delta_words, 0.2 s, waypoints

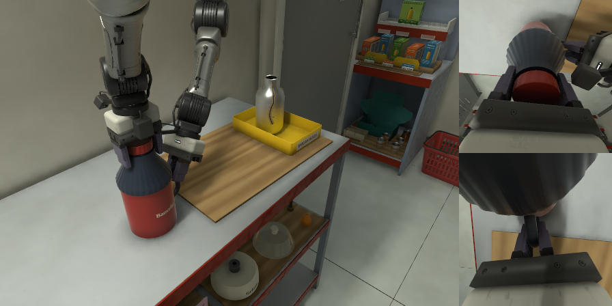R -150 488 653, -31 83 -47, -84 0 54, 14. L -199 367 575, 0 100 0, 73 0 68, 65. Base. Camera 576, -1 54 84, 100 2 0

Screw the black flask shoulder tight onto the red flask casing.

R right 0 tipaway 0 open 36 L away 1 tipaway 0 open 23
